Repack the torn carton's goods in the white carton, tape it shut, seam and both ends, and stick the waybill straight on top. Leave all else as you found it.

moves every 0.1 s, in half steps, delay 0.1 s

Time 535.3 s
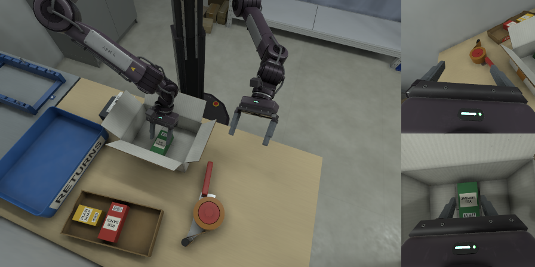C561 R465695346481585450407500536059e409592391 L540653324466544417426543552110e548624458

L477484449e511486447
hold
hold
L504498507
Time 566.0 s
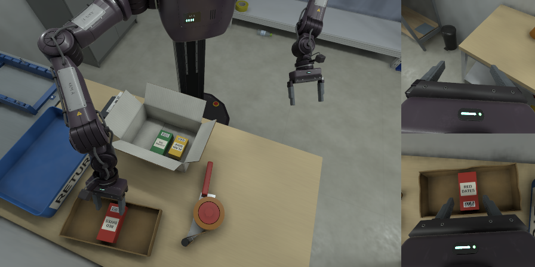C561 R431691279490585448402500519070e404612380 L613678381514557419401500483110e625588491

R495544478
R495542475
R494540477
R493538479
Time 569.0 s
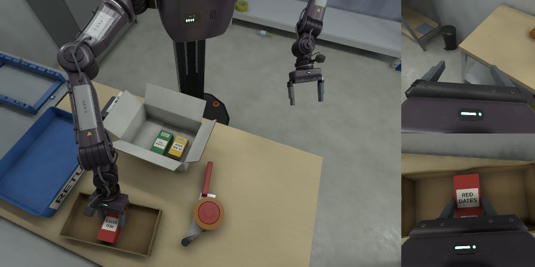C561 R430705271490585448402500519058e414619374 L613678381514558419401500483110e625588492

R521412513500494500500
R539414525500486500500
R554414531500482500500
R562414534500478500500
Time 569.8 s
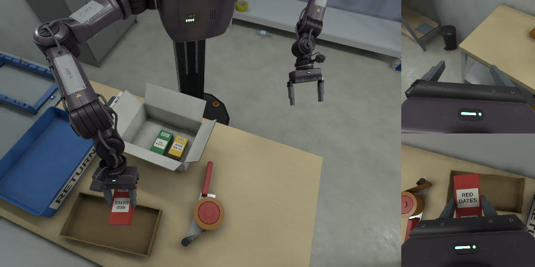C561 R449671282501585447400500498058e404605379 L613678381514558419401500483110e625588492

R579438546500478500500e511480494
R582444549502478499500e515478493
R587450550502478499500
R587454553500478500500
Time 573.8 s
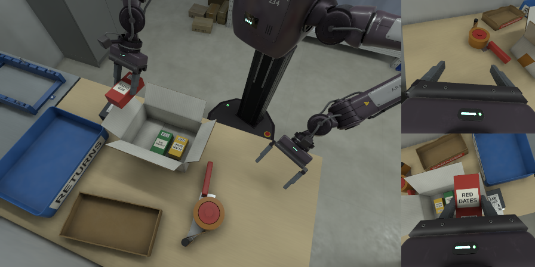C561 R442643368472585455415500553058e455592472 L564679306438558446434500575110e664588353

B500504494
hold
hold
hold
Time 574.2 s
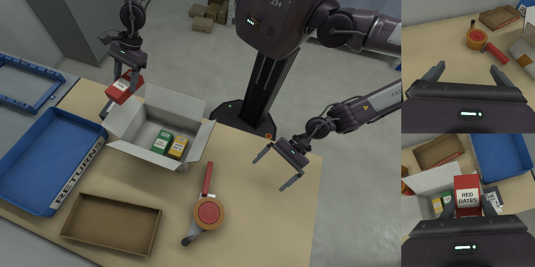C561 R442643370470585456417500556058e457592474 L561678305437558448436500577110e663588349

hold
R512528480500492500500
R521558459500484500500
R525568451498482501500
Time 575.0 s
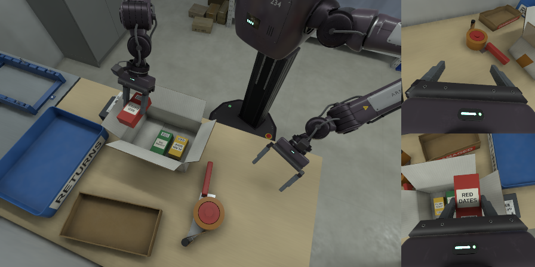C561 R448661357478585452409500541058e457599465 L561678305437558448436500577110e663588350

hold
R500496503498500501500
hold
hold
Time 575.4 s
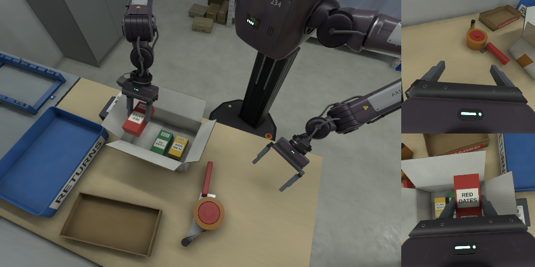C561 R450666353480584450407500537058e458602462 L561678305437557448436500577110e663588350

hold
L500498503
R498498504
hold
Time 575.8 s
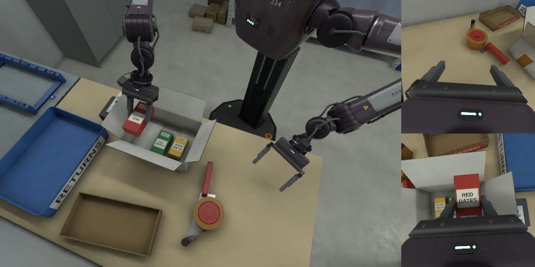C561 R450666353480585451407500537058e458602462 L561678305437558448436500577110e663588350

hold
R499496506
hold
hold
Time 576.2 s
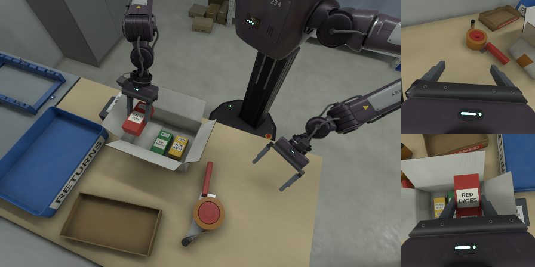C561 R450666354480585451407500537058e458602462 L561678305437558448436500577110e663588350

R500540503
R500582503499498498500
R500596503
R500586503e505536488
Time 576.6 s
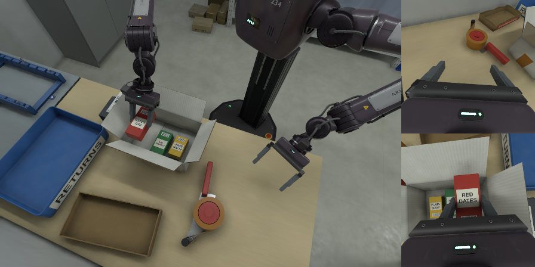C561 R450677354481585450407500537058e458606462 L561678305437558448436500577110e663588350

R503580503e504528489
R503570503e505530488
R501564504
R501556504500500500500
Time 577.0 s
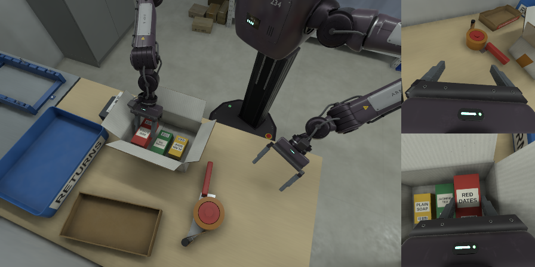C561 R450695353481585450407500536058e458613460 L561678305437558448436500577110e663588350

R501544504
R501528502
R500512503
hold
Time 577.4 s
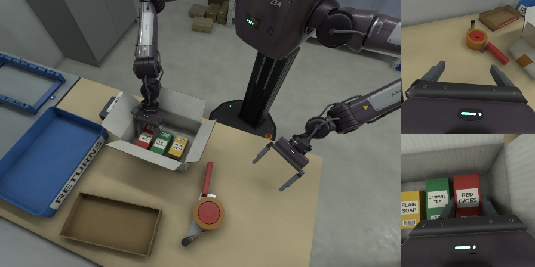C561 R450704353481585450407500536058e459618459 L561678305437558448436500577110e663588350

R501498504
hold
R503500503500500500510
R501500502500500500505
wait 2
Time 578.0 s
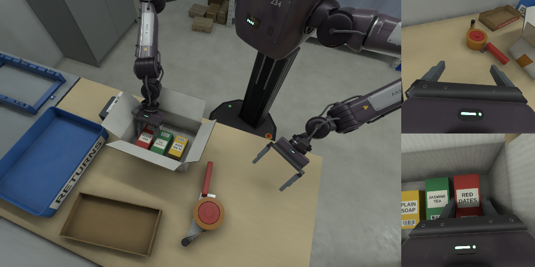C561 R450704354480585451407500536058e459618459 L561678305437557448436500577110e663588350

hold
R500498503
hold
hold
R500462503
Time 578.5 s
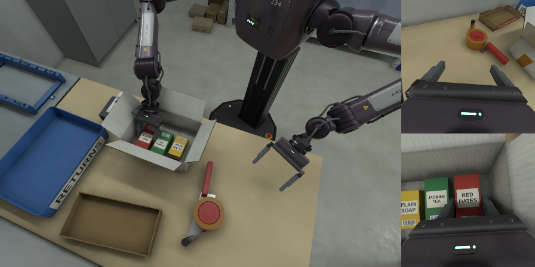C561 R450704353481585451407500536063e459618459 L561678305437557448436500577110e663588350

R503432500
R521442485
R541468469500500500527
R556486454
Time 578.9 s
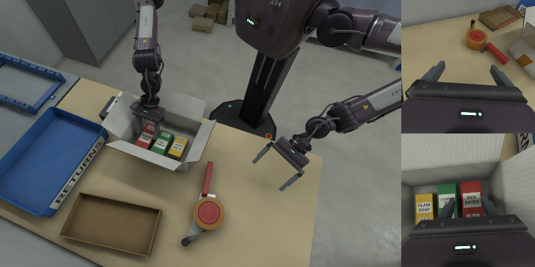C561 R453694351481585450407500536063e459614459 L561678305437557448436500577110e663588350

R562498446
R568502444
R568500444500500500500
R565502449
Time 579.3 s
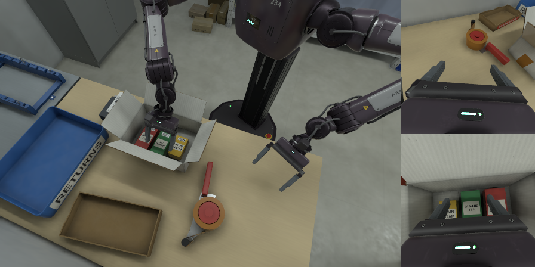C561 R467694338481585451407500536090e464615446 L561678305437558448436500577110e663588350

R556504454
R538504461
R523502468500498500500
R520500481500492500500
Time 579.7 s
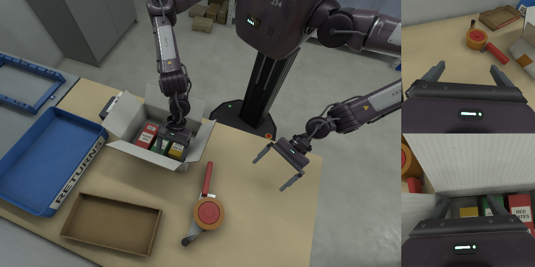C561 R478695328481585451407500536090e472617434 L561678305437558448436500577110e663588350

R530498489499484498500
R535498492499480498500
R535498492498480501500
R535498495498480501500
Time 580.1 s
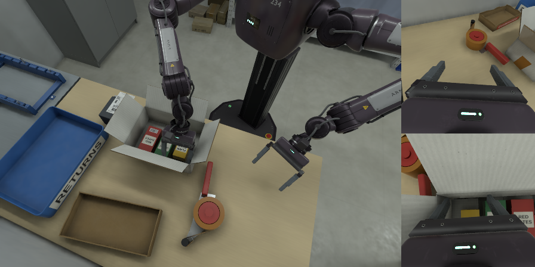C561 R483695325487585449403501525089e474617432 L561678305437557448436500577110e663588350

R532496497500482500500
R515484509500488500500
R498474520
R491480518
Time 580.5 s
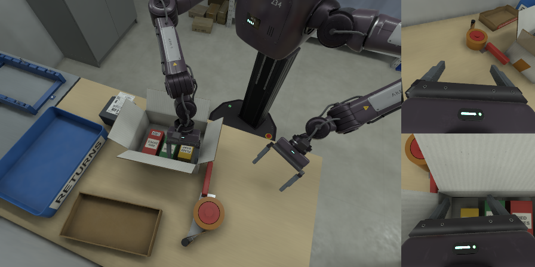C561 R488693325493585448401500514090e474616431 L561678305437558448436500577110e663588350

hold
hold
hold
R466500509
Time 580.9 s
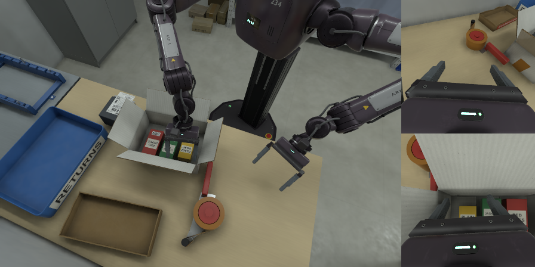C561 R488691326493585447401500514090e472615433 L561678305437558448436500577110e663588350

R430500519500502500500
R415500523
R420502522500502500500
R424502518500502500500e490492516
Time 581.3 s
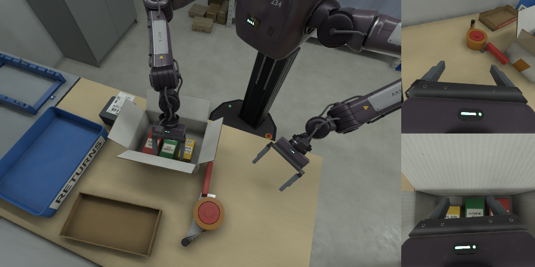C561 R473692330492585448401500515090e469615438 L561678305437558448436500577110e663588350

R431502513
R450500502
R470502491500502500500
R485500481
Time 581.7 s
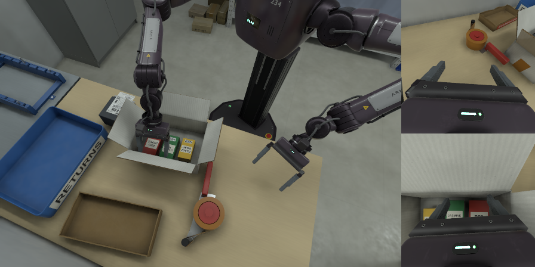C561 R460693331492585448401500516090e467613440 L561678305437558448436500577110e663588349

R493498482
R501486502
R504478520
R502484519
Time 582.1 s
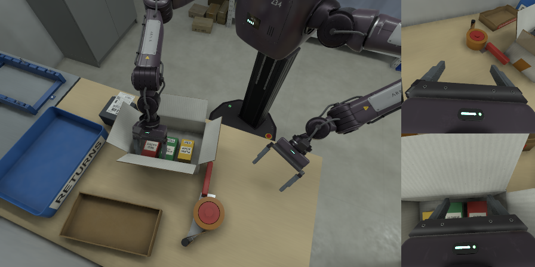C561 R459691329491585448401500517090e468613439 L561678305437558448436500577110e663588349

R502492509
hold
hold
hold
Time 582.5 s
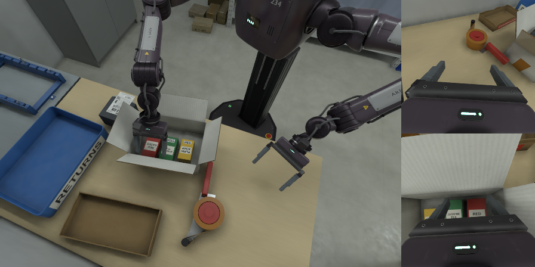C561 R459690330491585448401500517090e467612439 L561678305437557448436500577110e663588349

hold
R501462514500500500520 L464488488502514499460
R501426523 L429480473500528497460
R491414533500498500500 L420476475500532497460
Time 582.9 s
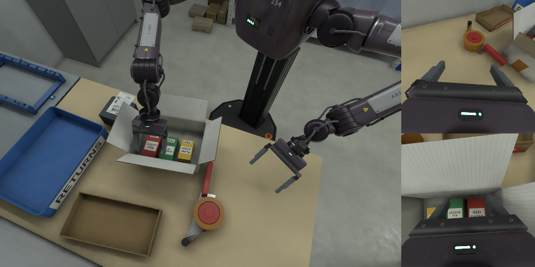C561 R459684332491585448401500517090e466611441 L556677303434558453442500582110e663590349

R480416542 L423476488502532496500
R468418552502496499500 L430474509502532496460
R460428561 L435474528502532496460
R450456572503496500500 L444476551500532497460
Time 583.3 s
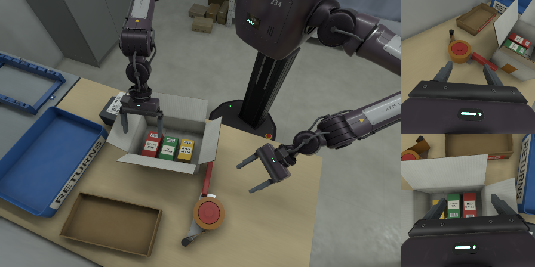C561 R454666341493585448401500515110e462602450 L539672301426561472464500593068e660604344

R442484581504494499500 L453476569500532497460
R445508578 L465476583501530494460
R452524568502496499500 L476480590501530494468
R473546543 L485492582500526497500
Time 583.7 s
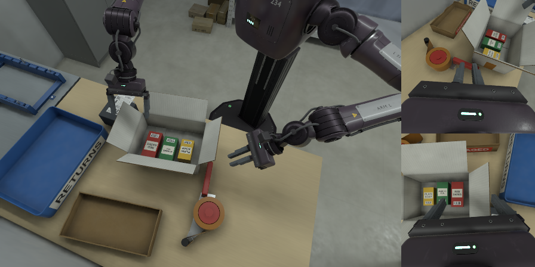C561 R442664357495586450401500511110e457599465 L529667317423563490488500599010e656613341

R493560516 L492508569502520499500
R503542503 L495534541
L497552515500504500500
R501498502 L498536504
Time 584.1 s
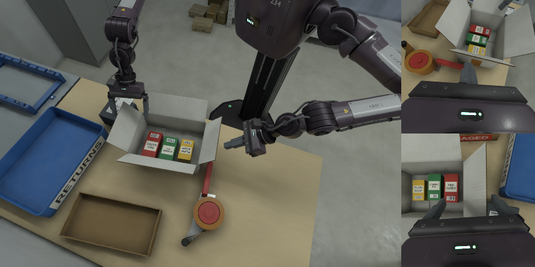C561 R440674361495587450401501510110e456604469 L527674329423564500500500600000e654618340

hold
L503498503
hold
hold
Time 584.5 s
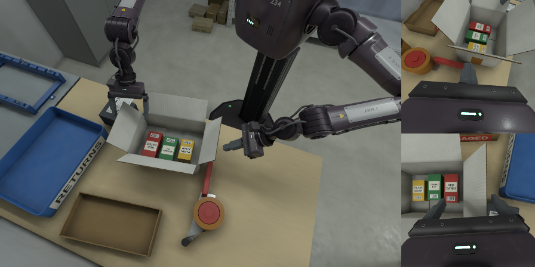C561 R440674361495586450401501510110e456604469 L527675329423564500500500600000e654619340

hold
hold
L500498503
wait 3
R523494499501500502500 L478490508
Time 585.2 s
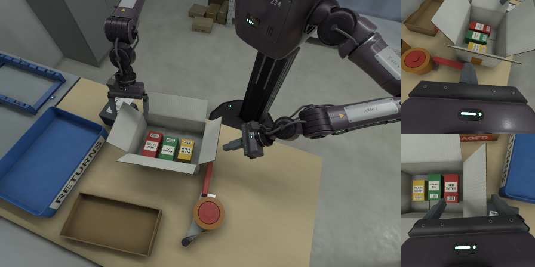C561 R440674361495587450401501510110e456604469 L527675329423564500500500600000e654619340

R545488494 L456484513
R551482492e502486490 L449480513
R551480492 L449480511
R553484492 L448482512
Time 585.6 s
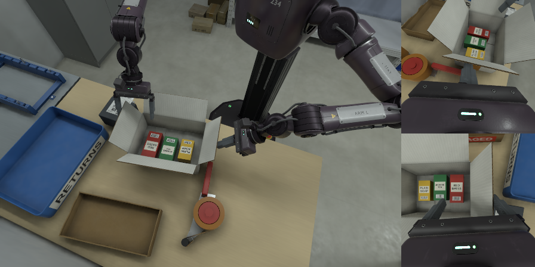C561 R447672359494587450401499511110e456602468 L519673331423564500500500600000e647627338

R555488494 L445486512
R555496494 L445494512
R553502492 L446502513
R553508492 L446512513500498500500
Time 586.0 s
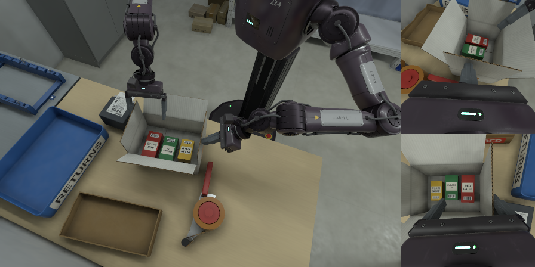C561 R460669357494587451401499511110e457601465 L505670333423564500500500600000e631637334

R552514494 L450520512
R549522493 L456528510
R546528493 L461534509
R540534495 L468544508
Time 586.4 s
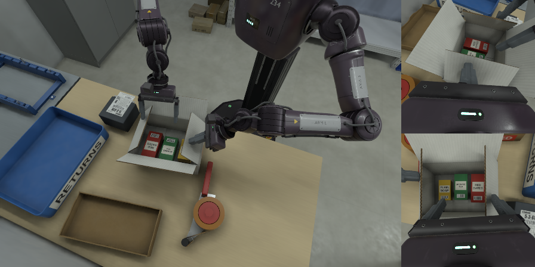C561 R469673356494587451401499511110e458603462 L496675334424565499499500600000e623642334

R530540499 L475548508
R523538499 L487534506
R513536500
R508532501 L500504503
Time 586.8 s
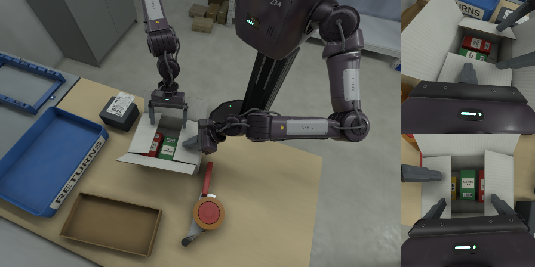C561 R475680355494587451401499511110e458607459 L490683335423564499500500600000e619646336

R508530501
R507520502
hold
hold
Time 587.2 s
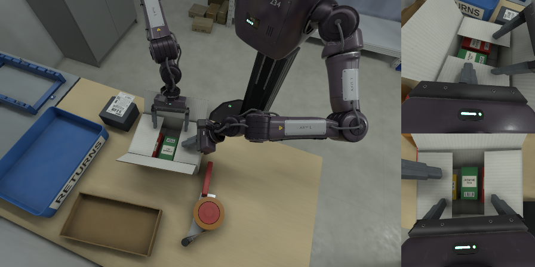C561 R476686354494587450401499511110e458609459 L490684336424564500500500600000e618646336

hold
hold
hold
L493458485502498496500
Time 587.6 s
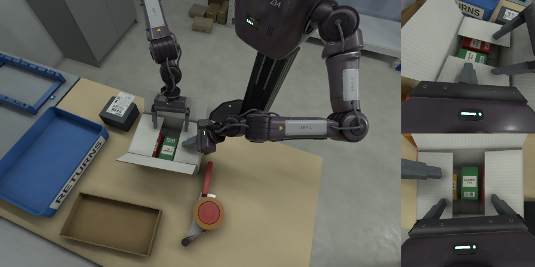C561 R477686354494587450401499511110e458609459 L490684336423564500500500600000e619646336

L482420466502494490500
L472412453501490486500
R501504502 L467424444502490483500
L462440435500490482500
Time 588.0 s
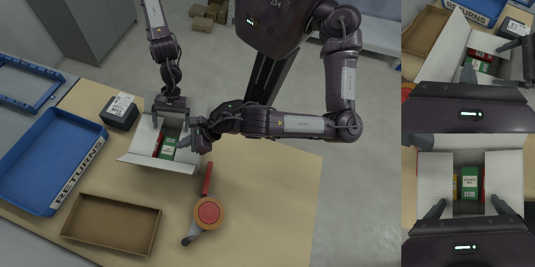C561 R477686354494587450401499511110e458609459 L485669327429570497494499600000e609641332

L459458428500488482500
L451478418502488483500
L450494414502488483500
L456516425500488484500
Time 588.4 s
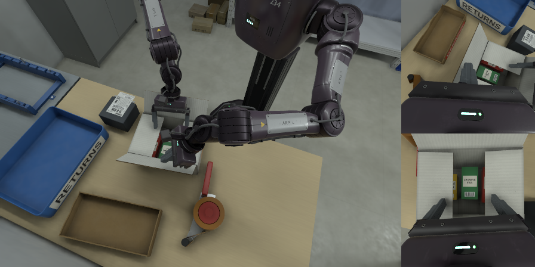C561 R477686354494587450401500511110e459609458 L475661310439579492485498599000e589628330

L469532443500490487500
L486548473499494493500
L500554503
L510534528498502501500
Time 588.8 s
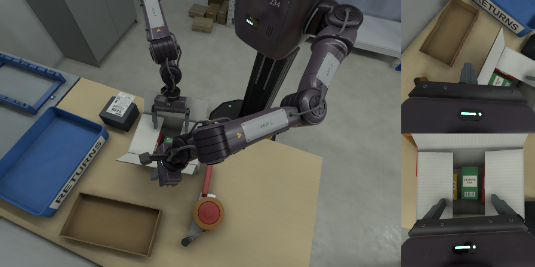C561 R477686354495587450401500511110e459609458 L469671300447584490480499598000e575622335

L514502545498506501500
L513484554498508504500
L513484559499512506500
L514494564501516504500
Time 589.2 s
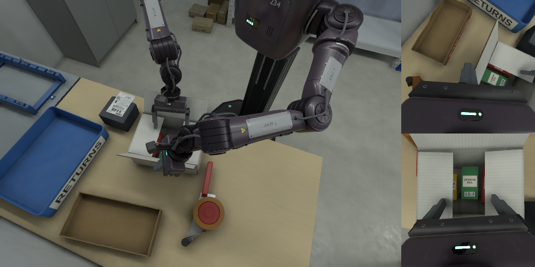C561 R477686354494587450401500511110e458609459 L471669309444582491484500599000e580625333

L515500565501520504500
L515506565499528506500
L515512563501534507500
L514522555502536506500
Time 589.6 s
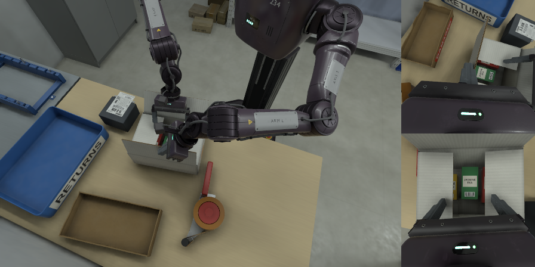C561 R477686354495587450401500511110e458610458 L473667322439579501502500600000e586629332

L515528550502536506500
L513534544501538507500
L510540538502538506500
L510542528504534505500
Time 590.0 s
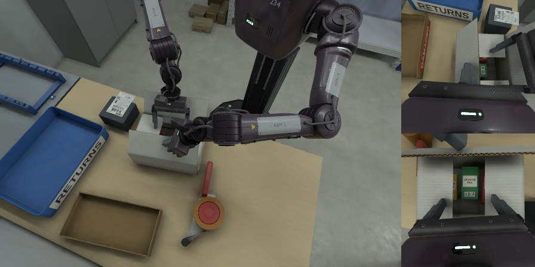C561 R477686354495587450401500510110e458610459 L475673332437576518529501596000e590633332

L508544519504530505500
L507546512502524506500
L507542505501518504500
L506526501
